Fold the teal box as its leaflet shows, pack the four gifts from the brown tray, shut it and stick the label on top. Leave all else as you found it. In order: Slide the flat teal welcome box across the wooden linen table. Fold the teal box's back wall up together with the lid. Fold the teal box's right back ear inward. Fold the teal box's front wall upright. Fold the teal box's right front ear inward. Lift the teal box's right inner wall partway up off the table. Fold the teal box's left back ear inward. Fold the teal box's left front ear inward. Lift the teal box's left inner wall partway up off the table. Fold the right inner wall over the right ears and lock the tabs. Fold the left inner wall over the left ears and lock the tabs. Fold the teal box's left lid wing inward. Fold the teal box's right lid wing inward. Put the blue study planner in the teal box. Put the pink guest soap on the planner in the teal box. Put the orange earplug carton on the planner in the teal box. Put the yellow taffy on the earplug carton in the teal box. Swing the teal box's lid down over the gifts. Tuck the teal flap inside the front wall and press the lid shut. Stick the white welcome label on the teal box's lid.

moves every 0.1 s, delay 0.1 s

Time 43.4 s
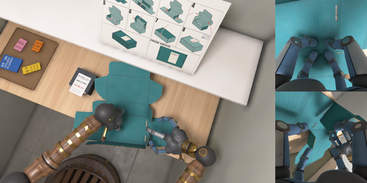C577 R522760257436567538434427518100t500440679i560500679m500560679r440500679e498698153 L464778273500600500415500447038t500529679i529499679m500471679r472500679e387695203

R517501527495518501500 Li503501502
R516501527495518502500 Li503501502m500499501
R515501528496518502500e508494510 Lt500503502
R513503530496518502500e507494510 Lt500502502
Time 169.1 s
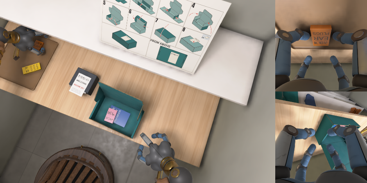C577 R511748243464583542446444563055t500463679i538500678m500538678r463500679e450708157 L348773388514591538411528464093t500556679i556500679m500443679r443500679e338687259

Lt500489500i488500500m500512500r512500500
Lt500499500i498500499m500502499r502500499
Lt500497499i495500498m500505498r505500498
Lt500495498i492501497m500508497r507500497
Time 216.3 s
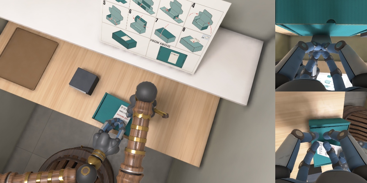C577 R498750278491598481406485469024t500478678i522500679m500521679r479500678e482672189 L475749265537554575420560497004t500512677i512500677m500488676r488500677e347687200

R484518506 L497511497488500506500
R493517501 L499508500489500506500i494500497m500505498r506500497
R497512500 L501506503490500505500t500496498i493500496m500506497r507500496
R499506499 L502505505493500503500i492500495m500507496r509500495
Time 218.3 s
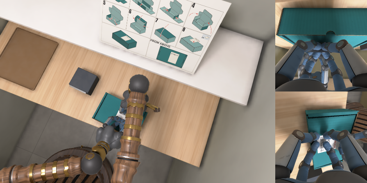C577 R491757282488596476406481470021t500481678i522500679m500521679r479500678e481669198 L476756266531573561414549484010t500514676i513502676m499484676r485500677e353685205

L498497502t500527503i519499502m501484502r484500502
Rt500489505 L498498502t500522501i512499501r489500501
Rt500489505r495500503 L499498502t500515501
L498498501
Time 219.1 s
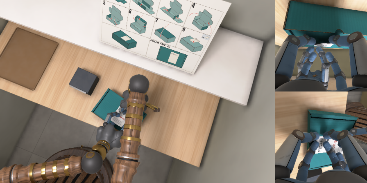C577 R491757282488596476406481470022t500480678i522500679m500521679r478499679e481669198 L476754268531573561414549484057t500543678i534500678m500466678r467500678e354685205

Rr495501503 L499497499i495500498m500505498
L499497498t500504503i510500504m500489504r488500504
L498498496t500502503m500488505
Rt500487505r495502503 L497498495t500503503m500490504r490500504
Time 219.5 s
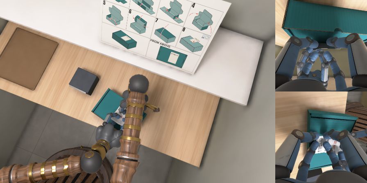C577 R490757282488596476406481470023t500479678i522500679m500521679r478499679e481669198 L476754268530573561414549484041t500535676i526500675m500474675r475500675e353685205

Rt500487505 Lt500499500i499500500m500501500r501500500
Rt500487506 L499499499t500496498i492500497m500508497r508500497
Rt500487506r494503503
Lt500498499i496500499m500504499r504500499
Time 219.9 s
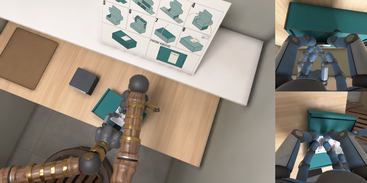C577 R490757282488596476406481470023t500479678i522500679m500521679r478499679e481669198 L475753267530573561414549484048t500536678i531500677m500468677r468500677e353685205

R499506497 Lt500501502i508500503m500493503r493500503
hold
Rr494503503 Lm500493502r493500502
hold
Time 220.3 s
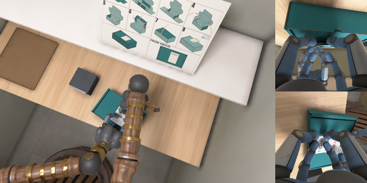C577 R491757282488596476406481470022t500479678i522500679m500521679r478499679e481669198 L475753267530573561414549484046t500535678i531500678m500469678r469500678e353685205

L498499499
L496498496
L495498493
Rr494503503 L494499491
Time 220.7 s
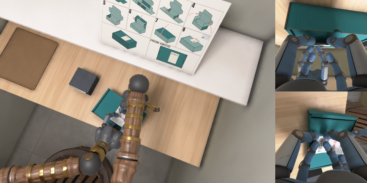C577 R491757282488596476406481470022t500479678i522500679m500521679r478500679e481669198 L475753266530573561414549484052t500536679i536500679m500464679r464500679e352685204

L493499491
L493499491
L494498492
L494499493
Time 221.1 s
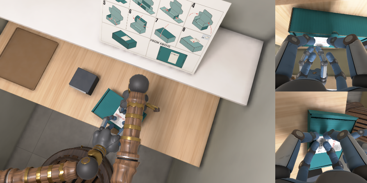C577 R491757282488596476406481470022t500479678i522500679m500521679r478500679e481669198 L472753262531573561414549484052t500536679i536500679m500464679r464500679e349686202

L495500494
hold
Rt500487505
hold
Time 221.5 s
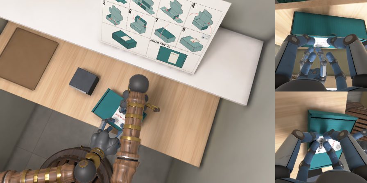C577 R491757282488596476406481470022t500479678i522500679m500521679r478500679e481669198 L471753260531573561414549484052t500536679i536500679m500464679r464500679e347687201

L499499500
R499505497t500483505i503500500m500503500r490503502 L498499499t500496500i496500500m500503500r503500500
R499500497499501500500 L496499497500501500500t500494500i495500500m500505500r505500500
R498495497499503500500t500483505m500503500r489503502 L491500493501503499500i495500500m500505500
R497496499501509498500 L481501485503506498500t500497499i496500499m500503499r503500499
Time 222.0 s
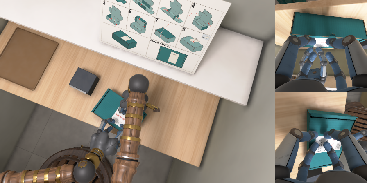C577 R490756282488596476406481471032t500472680i524500678m500523678r472502680e481669198 L470752259531573561414549485044t500531679i532500679m500467679r467500679e346687201

R495499500503514496500t500493502r503498499 L474503479505508498500t500493497i490500496m500509496r509500496
R493500500503517496500t500497501r506497498e496506491 L474508480505508498500t500500499i499500500m500501500r501500500
R493500500503518496500t500500501r507497498 L480514485504506497500t500502501r500500501
R494500501503518496500t500504499r504499499 L490525494m500497502r497500502
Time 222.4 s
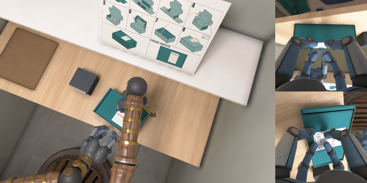C577 R489756282488598482401487492041t500464682i524500679m500525679r472501680e479672194 L461755251540569561415552498035t500527678i527500678m500472677r472500677e332690194

R494500502503518496500t500509497 L498532500501501499500
R495500503504517495500t500509497 L502531504
R494500502504517495500t500507498 L503526505500501500500
R493499501503518495500 L504515506
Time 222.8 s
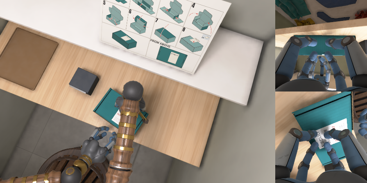C577 R487756284491599490402493518032t500473680i524500679m500525679r475500679e474676189 L460768252542567562415553500040t500530679i529500679m500470679r471500679e332690193

R493499501503518495500 L503506506
R493500502504517495500 L501501504
R493500502504517496500
R493502501503515496500
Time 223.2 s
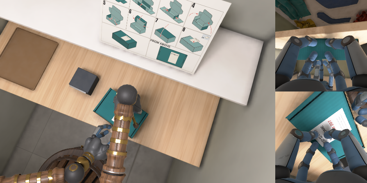C577 R484756285496600497410498543030t500475679i524500679m500525679r475500679e469679185 L462771254542567561415553500040t500530679i529500679m500470679r470500679e335689195

R494504501502512496500
R496507499501507498500 L499500500
R497508497
R495506493
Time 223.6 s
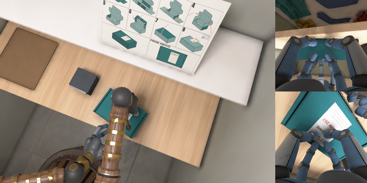C577 R483758285500600500417500556029t500476679i524500679m500525679r475501679e465681183 L462771254542567561415553500040t500530679i529500679m500470679r470500679e335689195

R491506487
R486506482
R483506478t500498501r500499501
R480507475r504499499
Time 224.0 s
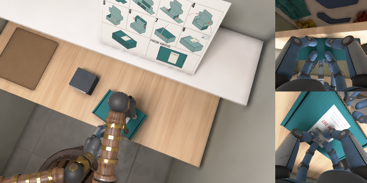C577 R480758281501600502417500556029t500476679i524500679m500524678r469500681e461683178 L462771254542567561415553501038t500530679i529500679m501472678r471501678e335689195

R480509473r511499497
R479510473r520499494 Lm497496502r497498502
R480509474r530499491 Lm496494503r495497503
R484504480r542499487 Lr494496503
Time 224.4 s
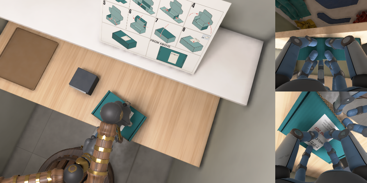C577 R475757273503600505418499557030t500475679i524500679m500524678r442500687e451687169 L461771253542567561415553501036t500530679i529500679m503475677r474503677e334689195

R490496487494499504500r555499482 Lm495492504
R498488490494496503500r563499477 Lm494489505r490494505
R506484489495493503500r567499472 Lm493486506r488494506
R517486487497488502500r541500480 L503499506m494489504
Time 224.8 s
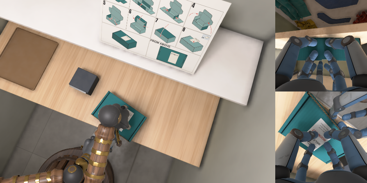C577 R474754269501600502415500553030t500475679i524500679m500524678r479499677e447688166 L461771253543566561415553501039t500530679i529500679m500471679r471499679e334689194

R527488487498484501500r492501505 L499499499m500499500r498500500
R529490486499482501500r478501513 L495498493m502503499r503502498
R530491487499482500500r479500512 L489496489m503505498
R530491487499483500500r488500506 L481492489
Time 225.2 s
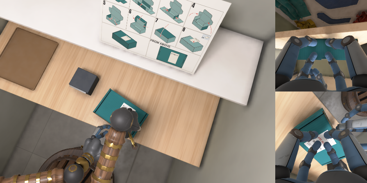C577 R484749264500600501406499535030t500475679i524500679m500524678r487500673e449688165 L461771253542567561415553500044t500530679i529500679m498466680r467498680e334689195

R530491487499483500500 L474487492
R529491486500483500500 L468483495
R529492486500483499500 L467481496
R529492487500483499500 L473485497
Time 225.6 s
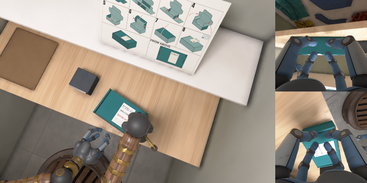C577 R499746258499600500400499506030t500475679i524500679m500524678r476500679e453688165 L449765249542567561415553500041t500530679i529500679m500470679r469499679e323690188

R529492488500483500500e517497499 L482490498e484499495
R524493490500486500500e516497498 L491495499
R517495492500491499500
R507497496500496500500
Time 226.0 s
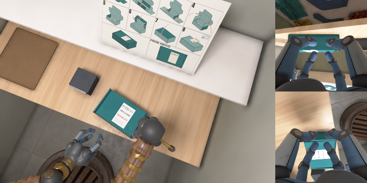C577 R510743254499600500401499485030t500475679i524500679m500524678r476500679e458687164 L443761248542567561415553501041t500530679i529500679m500470679r469499679e314689185

R501498498500499500500
hold
hold
hold
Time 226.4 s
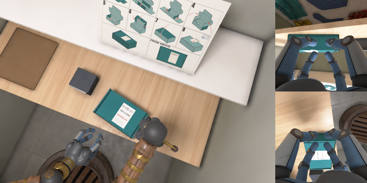C577 R512742253499600500402499481030t500475679i524500679m500524678r476500679e459687164 L443761249542567561415553500041t500530679i529500679m500470679r469499679e314689185

hold
hold
hold
hold
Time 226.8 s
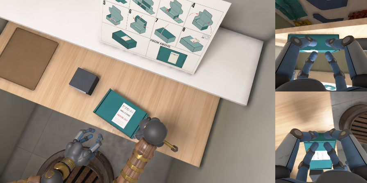C577 R512742253499600500402499481030t500475679i524500679m500524678r476500679e459687164 L443761249542567561415553500041t500530679i529500679m500470679r469499679e314689185

hold
hold
hold
hold
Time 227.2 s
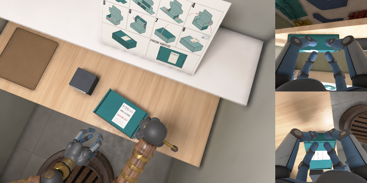C577 R512742253499600500402499481030t500475679i524500679m500524678r476500679e459687164 L443761249542567561415553500041t500530679i529500679m500470679r469499679e314689185

done
